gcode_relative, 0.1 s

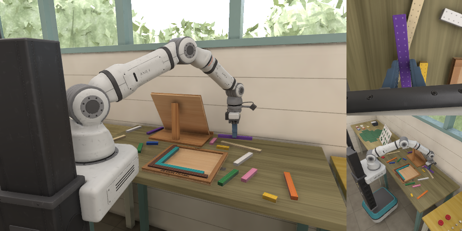R 601 -453 68, 2 -4 -100, -99 11 -2, 20. Base. Camera -539 -412 440, 94 23 -24, 23 -97 -2

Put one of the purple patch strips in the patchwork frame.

G91 G1 X-13.0 Y10.0 Z0.5 A-0.3 B0.3 C3.7 S0.0
